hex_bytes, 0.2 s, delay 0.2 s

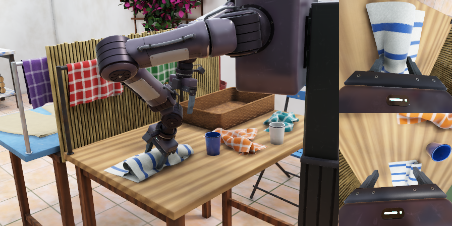R 19 426 1452, -16 99 -3, 67 9 -74, 98. L -83 546 1244, -35 86 38, -58 -51 64, 61. Camera 583, -2 29 96, 100 5 0

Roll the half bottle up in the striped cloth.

8008008008008008001B77FD7DF7D180080080088A
